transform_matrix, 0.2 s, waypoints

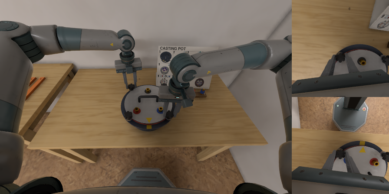R 413 -107 159, 0 0 -100, 4 100 0, 38. L 607 102 159, 0 1 -100, 25 -97 -1, 39. Base. Camera 135 1 606, 65 2 -76, 2 -100 0
right matrix: -0.999 0.037 0.000 0.413 0.037 0.999 -0.001 -0.107 0.000 -0.001 -1.000 0.159; gripper: 0.038
left matrix: 0.967 0.253 -0.001 0.607 0.253 -0.967 0.006 0.102 0.001 -0.006 -1.000 0.159; gripper: 0.039
base: 0.000 0.000 0.000

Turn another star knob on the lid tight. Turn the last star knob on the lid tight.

right matrix: -0.856 0.517 -0.001 0.412 0.517 0.856 -0.001 -0.106 0.001 -0.001 -1.000 0.159; gripper: 0.028
left matrix: 0.967 -0.256 0.002 0.606 -0.256 -0.967 0.006 0.102 0.000 -0.007 -1.000 0.159; gripper: 0.000
